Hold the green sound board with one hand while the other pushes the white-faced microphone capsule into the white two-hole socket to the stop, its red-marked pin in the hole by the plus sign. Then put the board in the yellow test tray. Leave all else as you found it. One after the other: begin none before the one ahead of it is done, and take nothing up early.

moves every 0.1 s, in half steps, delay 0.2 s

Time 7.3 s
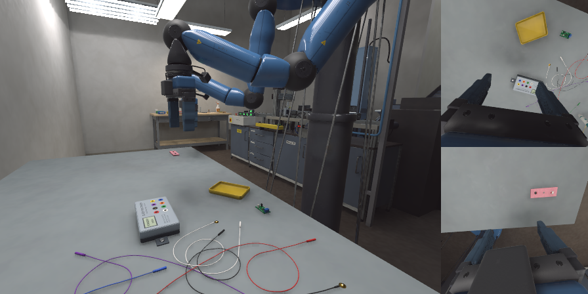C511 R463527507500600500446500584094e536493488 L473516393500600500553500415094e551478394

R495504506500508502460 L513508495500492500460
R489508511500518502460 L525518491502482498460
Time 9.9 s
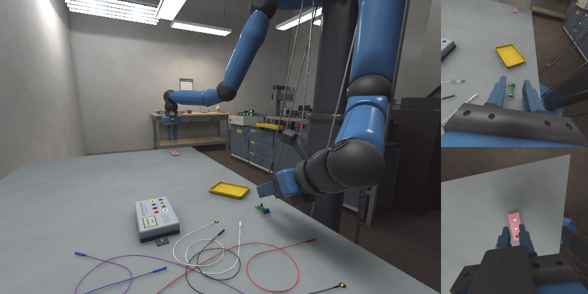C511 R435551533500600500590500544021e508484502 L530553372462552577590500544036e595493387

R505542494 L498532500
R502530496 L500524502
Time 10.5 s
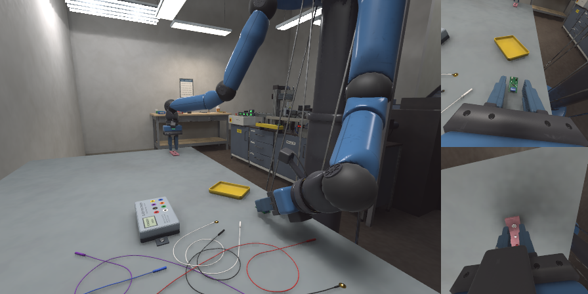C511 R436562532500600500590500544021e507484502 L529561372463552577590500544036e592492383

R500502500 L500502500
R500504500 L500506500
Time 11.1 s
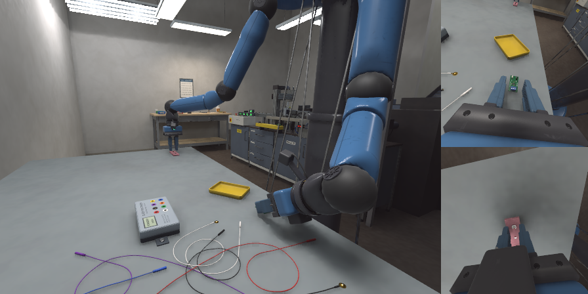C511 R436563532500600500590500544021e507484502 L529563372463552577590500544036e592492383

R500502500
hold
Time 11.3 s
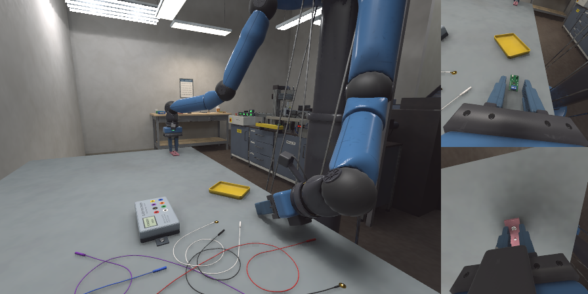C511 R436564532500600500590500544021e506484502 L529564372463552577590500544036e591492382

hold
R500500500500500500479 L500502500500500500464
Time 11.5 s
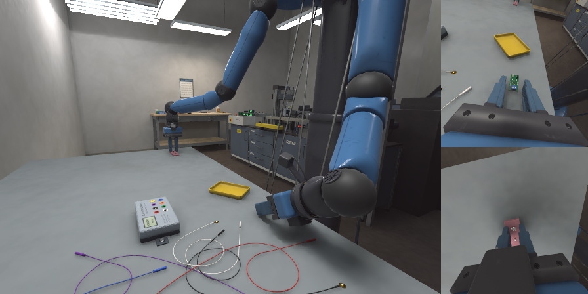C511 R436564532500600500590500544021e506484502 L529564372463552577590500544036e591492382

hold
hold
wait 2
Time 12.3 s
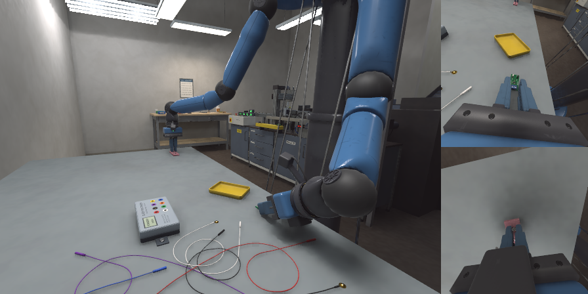C511 R436564532500600500590500544009e506484502 L529564372463552577590500544019e591492382

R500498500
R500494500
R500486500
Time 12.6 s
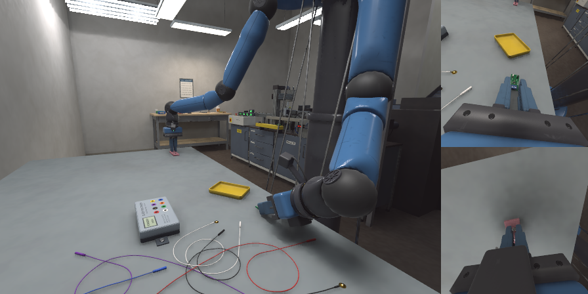C511 R436564532500600500590500544009e506484502 L529564372463552577590500544019e591492382

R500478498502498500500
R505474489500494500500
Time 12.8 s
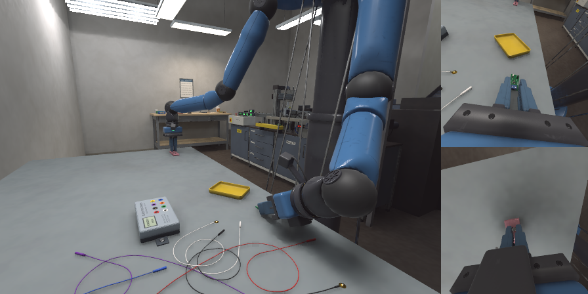C511 R436563532500600500590500544009e507484502 L529564372463552577590500544019e591492382

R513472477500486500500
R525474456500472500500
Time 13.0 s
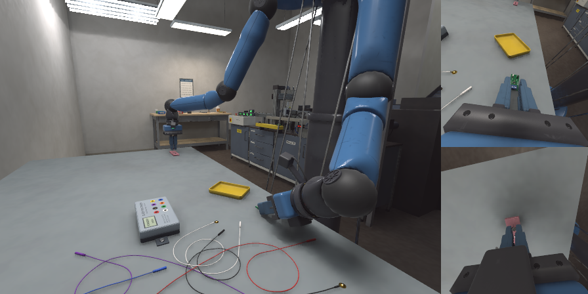C511 R436561532500600501589500545009e507484501 L529564372463552577590500544019e591492382

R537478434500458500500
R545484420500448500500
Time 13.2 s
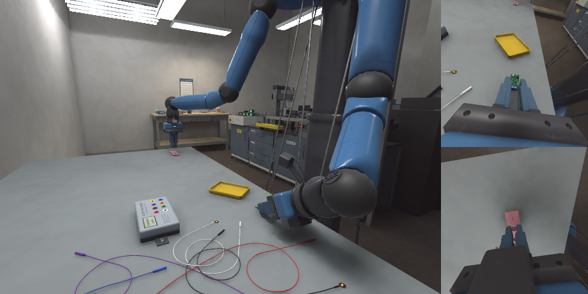C511 R438557529500600500586500551010e510486500 L529564372463552577590500544019e591492382

R550488413500444500500
R552490409500442498500
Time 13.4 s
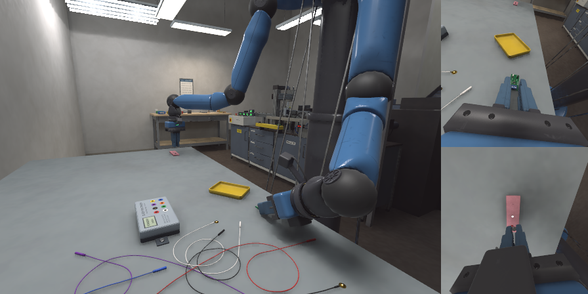C511 R444555518499600501572500570009e520490494 L529564372463552577590500544019e591492382

R552490409498442498500
R550488409498442498500
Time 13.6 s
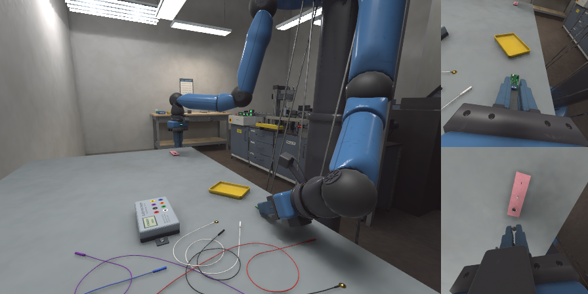C511 R450553508499600501555499584009e528492490 L529564372463552577590500544019e591492382

R550488409498442500500
R552490409500442500500
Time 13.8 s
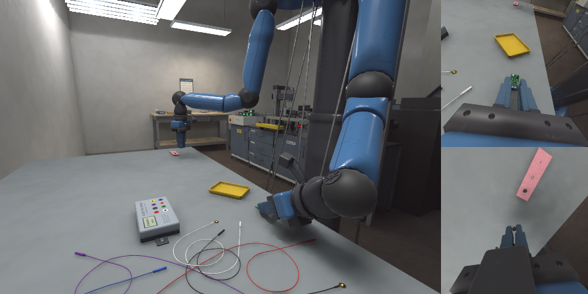C511 R455552498500600501535499594009e535493487 L529564372463552577590500544019e591492382

R552490409500442498500
R550490409498442498500
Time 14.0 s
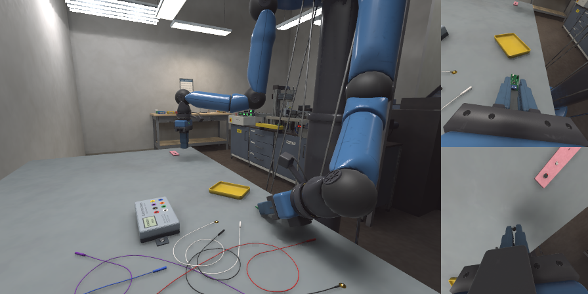C511 R460551491499600501519500598009e538493487 L529564372463552577590500544019e591492382

R550492409498442500500
R552494409498442500500
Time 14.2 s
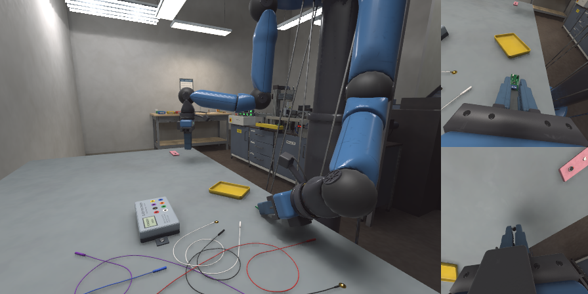C511 R465550481500600501496499600009e544493486 L529564372462552577590500544019e591492382

R552498409498442498500
R550500409498442498500
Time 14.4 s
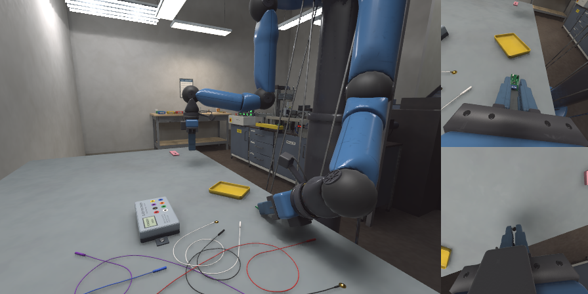C511 R471549471499600501475499597009e549493487 L529564372463552577590500544019e591492382

R550500409498442498500
R550502409498442500500
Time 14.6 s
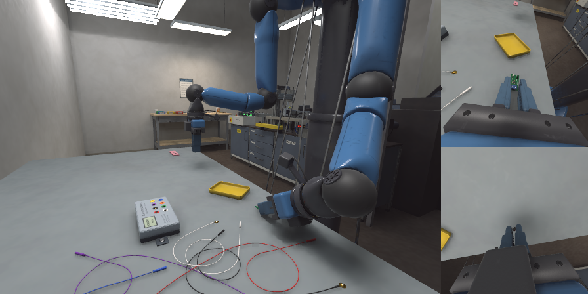C511 R477548461500600501454499589009e551493489 L529564372462552577590500544019e591492382

R552502407500440500500
R552502407500440498500
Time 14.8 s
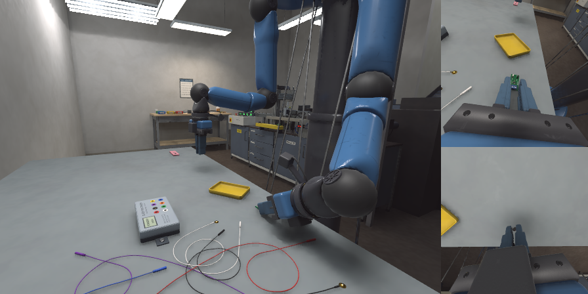C511 R483548451500600501435499576009e552493491 L529564372463552577590500544019e591492382

R550500409498442498500
R550500409498442498500
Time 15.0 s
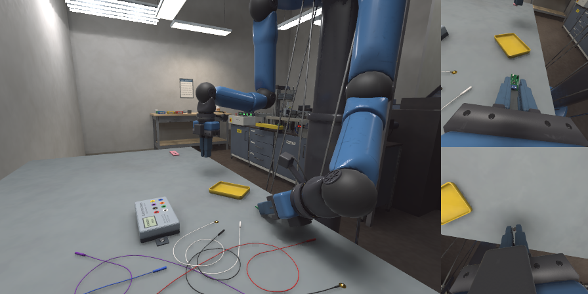C511 R489549441499600501420498559009e550493492 L529564372463552577590500544019e591492382

R550502407498442498500
R552502407498442498500
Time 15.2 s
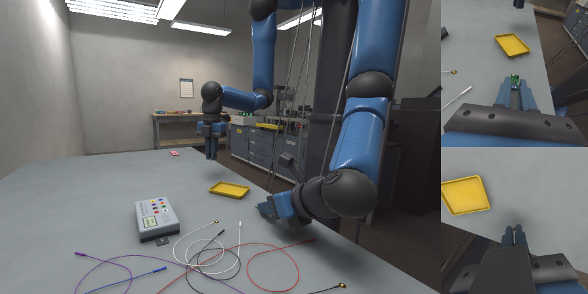C511 R494548431499600501408499540009e548493491 L529564372463552577590500544019e591492382

R552500407498442500500
R550500407498442500500
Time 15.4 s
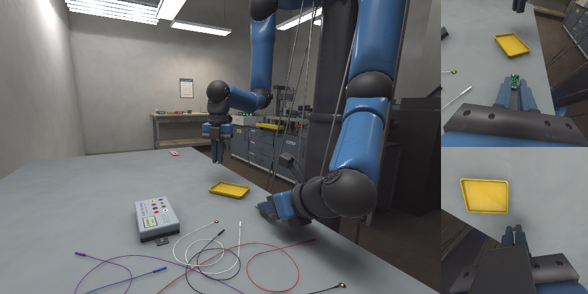C511 R500549421500600501402500519009e544493488 L529564372463552577590500544019e591492382

R550500407500442498500
R552500407500448498500
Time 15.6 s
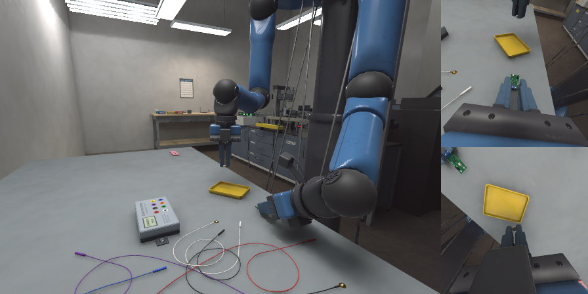C511 R506549411499600500400499497009e542493483 L529564372463552577590500544019e591492382

R552500407498458500500
R548500413498474500500
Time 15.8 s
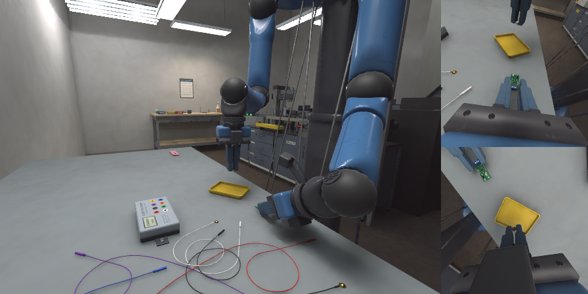C511 R511549400500600501403500475009e540492477 L529564372463552577590500544019e591492382

R545498420500486500500
R535498439
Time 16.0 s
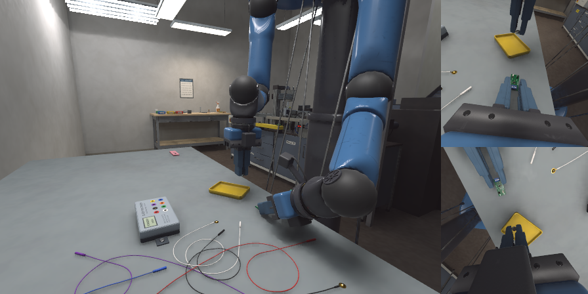C511 R517549391499600501407500462009e538491469 L529564372463552577590500544019e591492382

R520500462498498498500
R510500481
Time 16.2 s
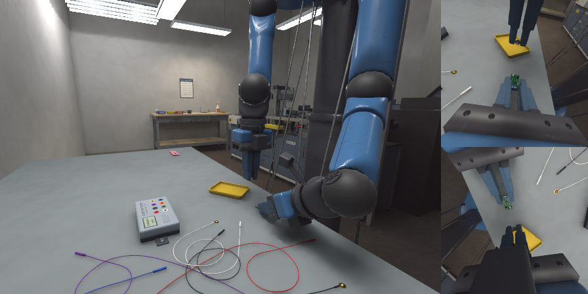C511 R523549381499600501409500458009e538489459 L529564372463551577590500544019e591492382

hold
hold
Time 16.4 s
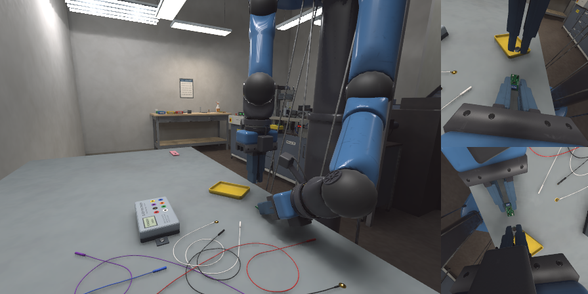C511 R524549379500600500409500458009e538488458 L529564372462551577590500544019e591492382

hold
R500506500500500504500
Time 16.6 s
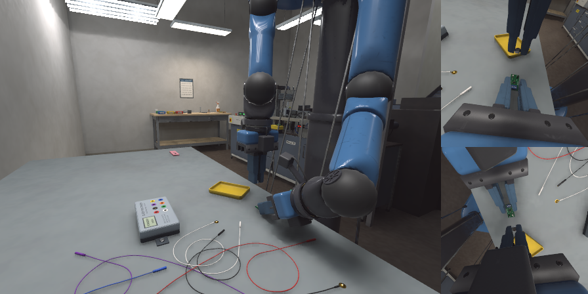C511 R524549379500600500409500458009e538488457 L529564372463552577590500544019e591492382

R500514498497500510500
R502522496492500515500
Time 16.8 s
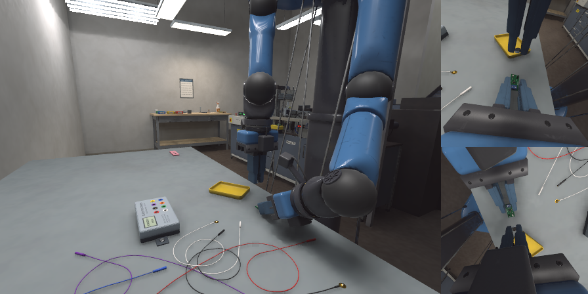C511 R524549379499600500409499458009e538488457 L529564372463552577590500544019e591492382

R504530496490500521500
R502534496489500523500
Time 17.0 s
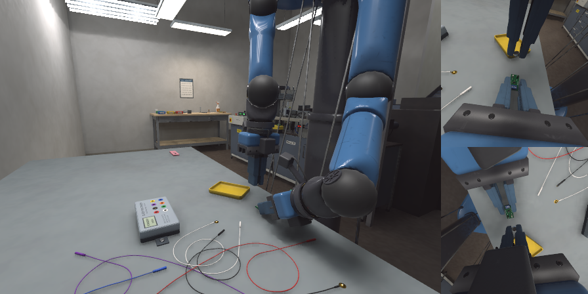C511 R524552378493600497409493458009e539489459 L529564372463552577590500544019e591492382

R503534494490500519500
R502528496493500513500
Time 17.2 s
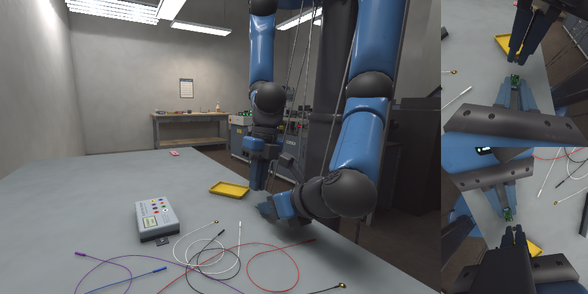C511 R524555378486599494410485459009e540489460 L529564372463552577590500544019e591492382

R502520496495500508500
R500514498
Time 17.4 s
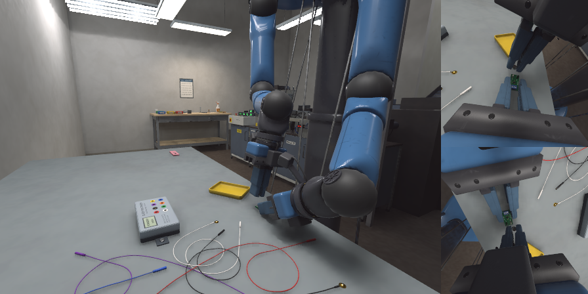C511 R525559378480598491411478459009e541490461 L529564372462552577590500544019e591492382

R500508500
R500502500
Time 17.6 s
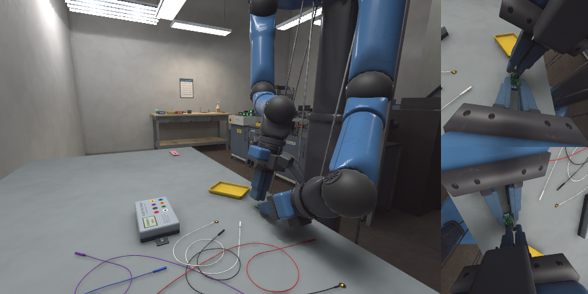C511 R525561377478597490412476460009e542490462 L529564372463552577590500544019e591492382

hold
hold
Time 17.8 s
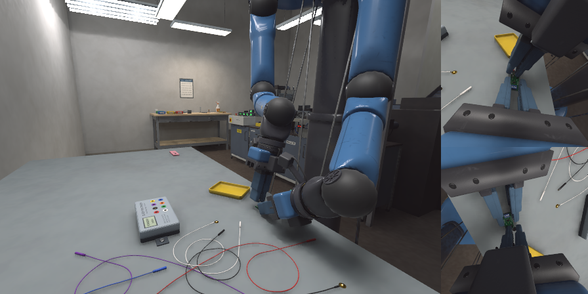C511 R525561377478597490412476460009e542490462 L529564372463552577590500544019e591492382

R500500500
R498502500
R498504500
R500504500
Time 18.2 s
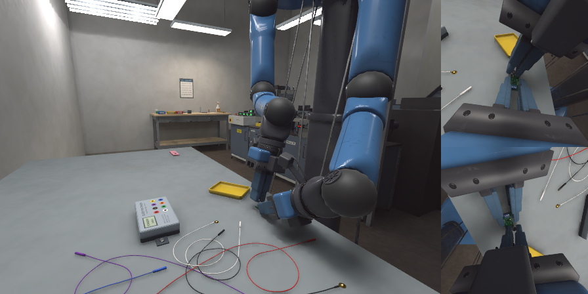C511 R525561377478597490412476460009e542490462 L529564372463552577590500544019e591492382

R500504500 L502502502
R500504500
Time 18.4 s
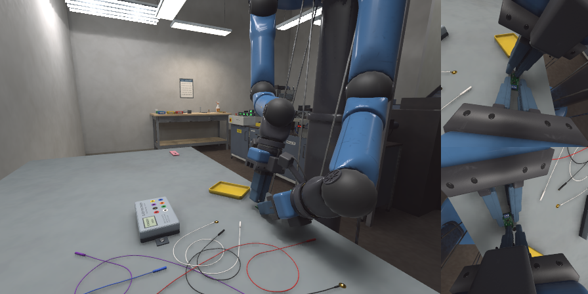C511 R525562377478597490412476460009e542490462 L529564372462552577590500544019e591492382

R500504500
R500506500502500500500
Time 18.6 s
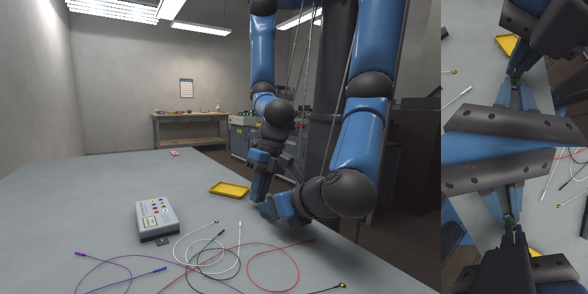C511 R525562377478597490412476460009e542490462 L529564372462552577590500544019e591492382

R500508500502500496500
R500508500505502490500
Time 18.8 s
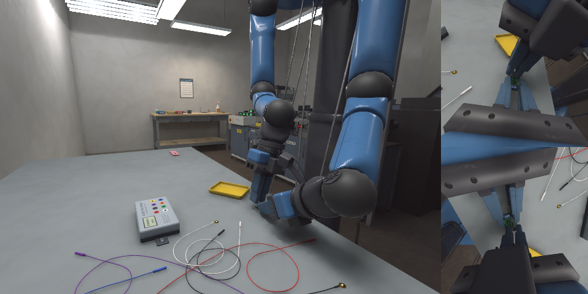C511 R525562377478597490412476460009e542490461 L529564372462552577590500544019e591492382

R500508500505500487500
R500510500505500489500
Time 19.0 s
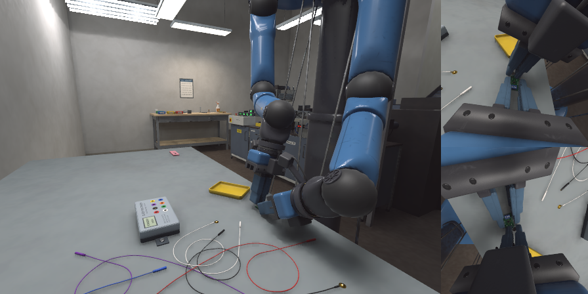C511 R525563377479597490412477459009e542489461 L529564372462552577590500544019e591492382

R500510502503500492500
hold
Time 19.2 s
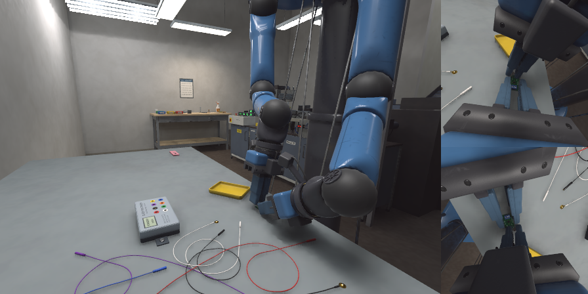C511 R525563377484598493410482459009e541489459 L529564372462552577590500544019e591492382

R500508500502500500500
hold
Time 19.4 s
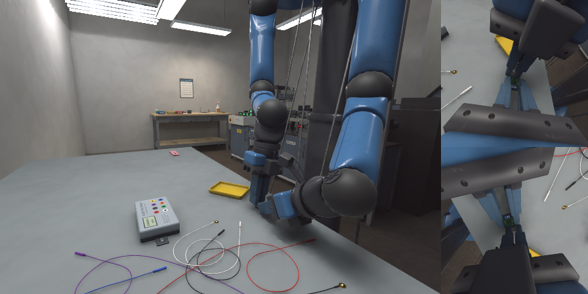C511 R525563377487599494410486459009e540489458 L529564372462552577590500544019e591492382

hold
R500504500
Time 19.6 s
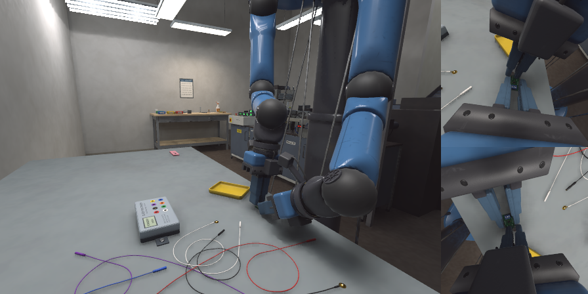C511 R525563377487599494410486459009e540489458 L529564372462552577590500544019e591492382

R500500500500500500510
hold
